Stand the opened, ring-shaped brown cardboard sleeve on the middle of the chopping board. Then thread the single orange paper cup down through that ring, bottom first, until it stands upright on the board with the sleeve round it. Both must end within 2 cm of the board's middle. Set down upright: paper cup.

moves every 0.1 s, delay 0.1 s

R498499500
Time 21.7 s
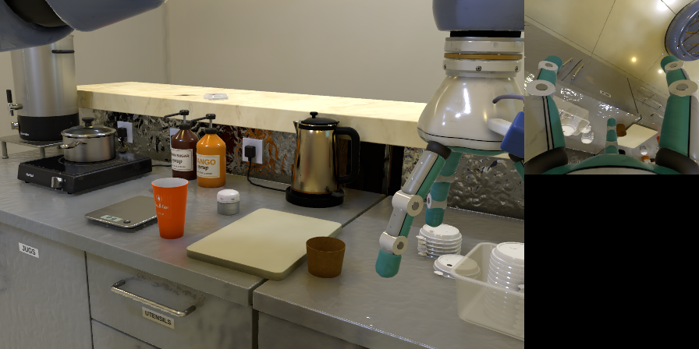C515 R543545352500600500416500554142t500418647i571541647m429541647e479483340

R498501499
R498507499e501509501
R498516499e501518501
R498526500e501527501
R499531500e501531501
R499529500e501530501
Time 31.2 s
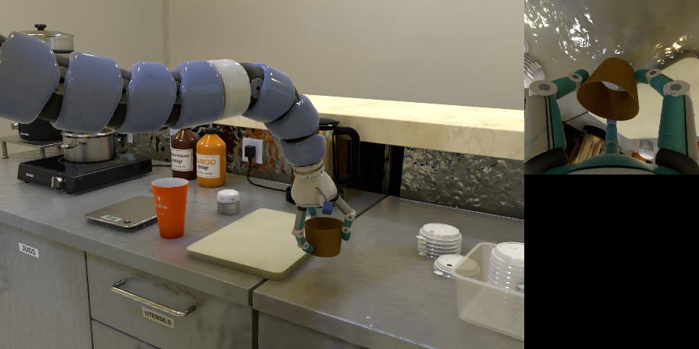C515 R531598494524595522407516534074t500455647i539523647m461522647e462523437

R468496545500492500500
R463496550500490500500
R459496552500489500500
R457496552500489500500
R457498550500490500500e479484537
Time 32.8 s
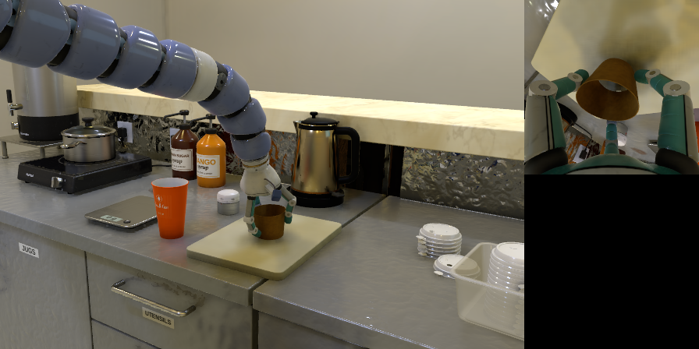C515 R504604529519595526402516514074t500455647i539523647m461522647e449511464

R499498499
Rt500501500
R499498499t500496501i503502501m497502501
R498499499t500486501i512507501m488507501
Rt500481500i517510500m482510500
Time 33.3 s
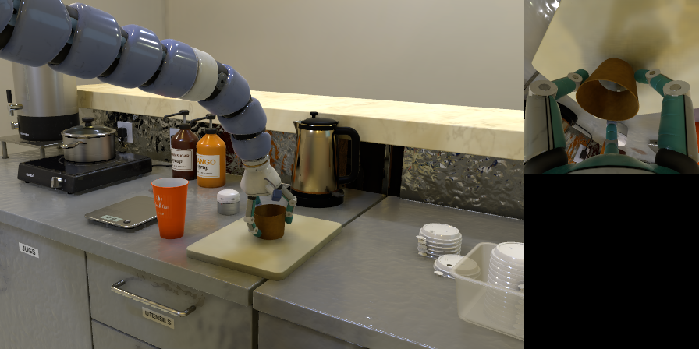C515 R504604529519595526402516514075t500454647i539523647m461523647e450510465

R498497499t500484499i515508499
R498489499i509505499m491505499e497495502
R498478499
R497463500
R494450500500499500500
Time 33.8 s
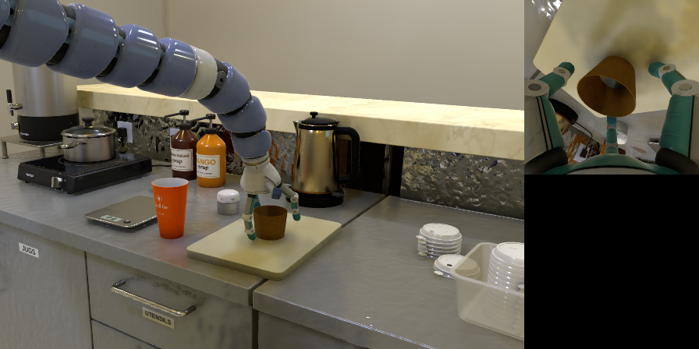C515 R504602529519595526402516514116t500434647i557533647m443533647e448510465

R489441503499498500500
R480438504499496500500
R468443509498494500500
R456451512498493501500
R443466515497491501500
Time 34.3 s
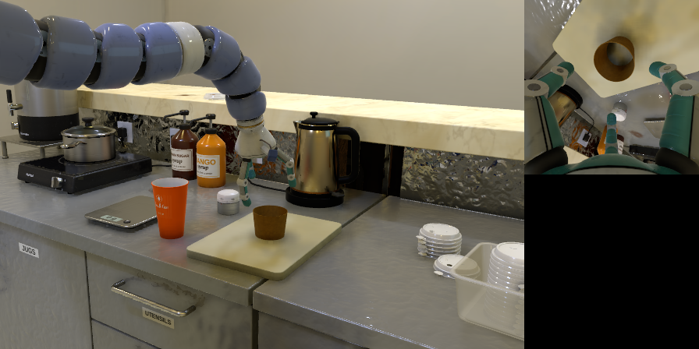C515 R500580531519595527402516511117t500434647i558533647m443533647e443508461

R436478515497491502500
R432488516497490502500
R429496514497490502500
R428501512497490502500
R427501511498491502500
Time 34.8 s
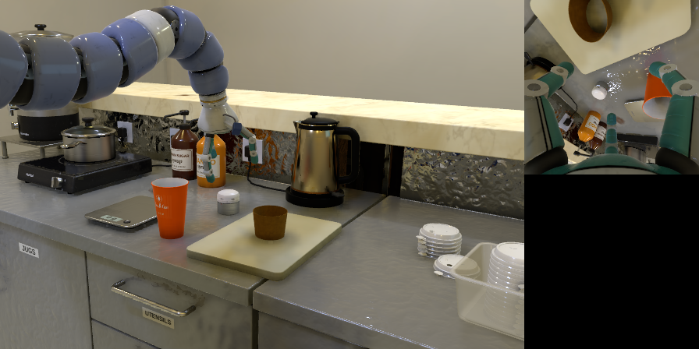C515 R476571537514596525401515498117t500434647i558533647m443533647e433512461

R432502508498493502500
R437502506498494502500
R448503504499495501500
R461501504
R476500501499498501500
